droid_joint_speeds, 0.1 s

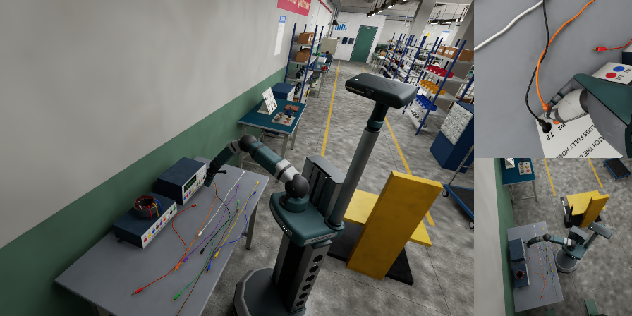R joints 63 67 76 12 -121, 334 -619 62, -17 -79 -59, 56 41 -72, 0, tips 13 38 125, 16 58 127, 7 45 62. Torso joints 747. Base. Camera 698 741 1108, -33 -79 -51, -94 34 8

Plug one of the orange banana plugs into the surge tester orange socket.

[-0.02, 0.09, -0.14, 0.09, -0.03, 1.00, -0.007, -0.041, 0.019, -0.011, 0.045, 0.021, 0.000, 0.000, 0.000, 0.000, 0.000, 0.000, 0.00]
